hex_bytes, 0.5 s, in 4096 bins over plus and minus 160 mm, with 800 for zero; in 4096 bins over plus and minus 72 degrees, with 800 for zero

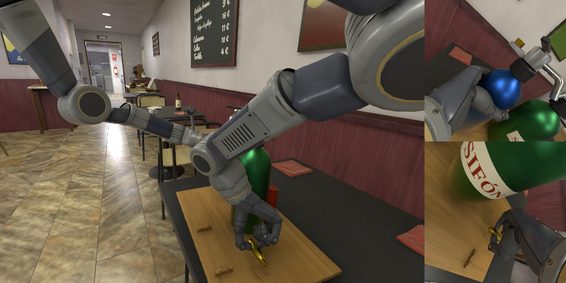R 100 360 343, -1 93 -36, 92 15 36, 5, tips 18 32 107, 18 60 108, 6 43 68, -10 40 61, -21 40 55. L 92 237 613, 62 21 -76, -78 0 -63, 86, tips 15 7 123, 21 -95 125, 4 -94 126, -12 -95 122, -28 -94 108. Base. Camera 409, 1 32 95, 100 -2 0

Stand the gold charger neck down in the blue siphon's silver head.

86E5733007AC9AC744FFF8008008008008008008008017D580180B7D97FB8107E48017FF8048008008004198008008008008008008008008007F67F27FD8067FC801800800800
